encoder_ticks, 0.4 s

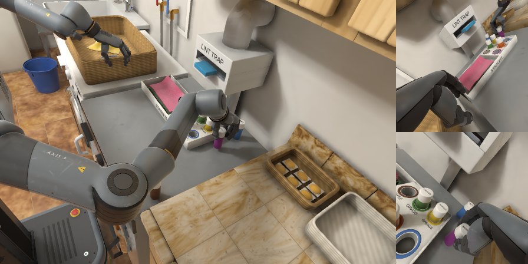R joints 56 56 -56 89 54 -59 39, 711 -221 82, 0 0 -100, 99 14 0, 25, tips 17 27 124, 26 69 125, 6 67 125, -14 62 121. L joints -16 102 7 139 60 -39 46, 498 265 148, 13 -4 -99, -94 31 -13, 45, tips 16 -16 124, 26 -77 125, 6 -77 124, -15 -77 121. Torso joints 631. Base. Camera 254 -660 668, 45 57 -69, 85 -52 13
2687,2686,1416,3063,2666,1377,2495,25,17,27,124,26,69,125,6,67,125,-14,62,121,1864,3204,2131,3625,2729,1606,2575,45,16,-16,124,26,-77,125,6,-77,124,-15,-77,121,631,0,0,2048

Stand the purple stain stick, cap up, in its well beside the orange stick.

2672,2784,1448,3244,2681,1310,2573,10,18,38,121,25,62,123,6,65,124,-14,61,121,1864,3204,2131,3626,2729,1605,2575,45,16,-15,124,27,-77,125,6,-77,124,-15,-78,121,631,0,0,2048
